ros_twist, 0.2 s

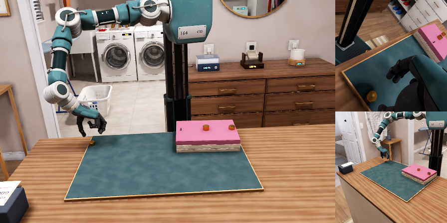R 269 -484 956, 0 1 -100, -15 99 1, 49, tips 15 15 124, 24 79 126, 7 79 125, -10 41 66, -21 39 60. Base. Camera 1405 -462 1495, -89 24 -39, 27 96 -4

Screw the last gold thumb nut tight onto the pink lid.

twist: {linear: {x: -0.002, y: -0.014, z: -0.075}, angular: {x: 0.00, y: -0.01, z: 0.04}}
gripper: {position: 0.049}
thumb: {thumb_x: 0.000, thumb_y: 0.000, thumb_z: 0.000}
index: {index_x: 0.000, index_y: 0.000, index_z: 0.000}
middle: {middle_x: 0.000, middle_y: 0.000, middle_z: 0.000}
ring: {ring_x: 0.000, ring_y: 0.000, ring_z: 0.000}
little: {little_x: 0.000, little_y: 0.000, little_z: 0.000}
cmd_vel: {linear: {x: 0.000, y: 0.000}, angular: {z: 0.00}}
